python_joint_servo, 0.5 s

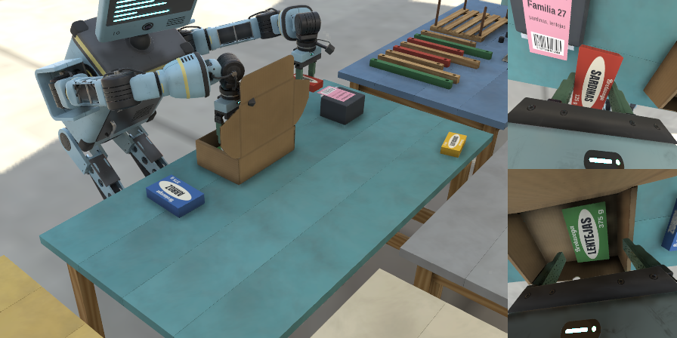R joints 145 9 -95 67 108 -94 55, 596 -25 119, 2 3 -100, 6 -100 -2, 106. L joints 142 53 -85 84 97 -108 32, 568 372 137, 0 1 -100, 0 -100 -1, 58. Torso joints 249. Base. Camera 1654 -1156 990, -55 63 -54, 76 65 -1
right.servo_j([2.533, 0.158, -1.656, 1.172, 1.880, -1.635, 0.955])
right.gripper.move(0.106)
left.servo_j([2.479, 0.923, -1.491, 1.459, 1.696, -1.888, 0.560])
left.gripper.move(0.058)
torso.move(0.249)
base.move(0.000, 0.000, 0.000)

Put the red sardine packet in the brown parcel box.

right.servo_j([2.562, 0.535, -1.486, 1.461, 1.886, -1.579, 0.388])
left.servo_j([2.468, 0.660, -1.496, 1.472, 1.751, -1.828, 0.841])
left.gripper.move(0.048)
